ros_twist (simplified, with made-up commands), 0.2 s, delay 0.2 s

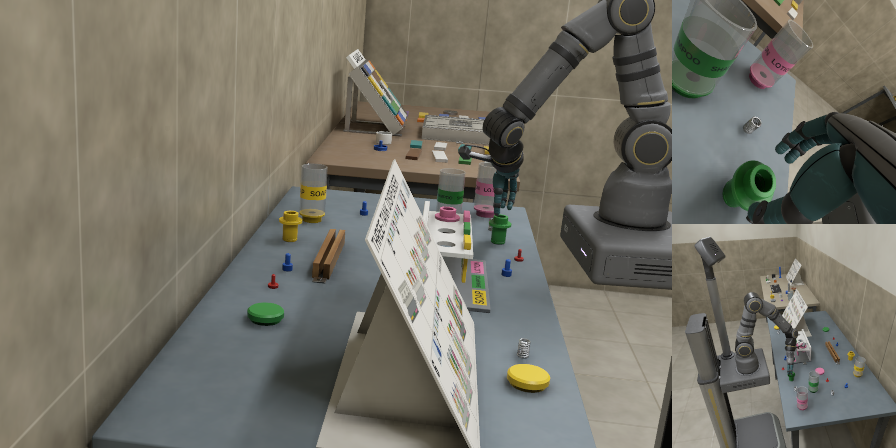R 309 -79 81, 0 0 -100, -43 -90 0, 51, tips 13 7 104, 20 71 105, 5 71 106. Base. Camera 610 1642 539, 3 -96 -29, -100 -5 6

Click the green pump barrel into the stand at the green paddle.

twist: {linear: {x: 0.001, y: -0.001, z: -0.048}, angular: {x: 0.00, y: 0.00, z: 0.00}}
gripper: {position: 0.039}
thumb: {thumb_x: 0.000, thumb_y: 0.005, thumb_z: -0.004}
index: {index_x: 0.000, index_y: 0.000, index_z: 0.000}
middle: {middle_x: 0.000, middle_y: -0.005, middle_z: 0.000}
cmd_vel: {linear: {x: 0.000, y: 0.000}, angular: {z: 0.00}}
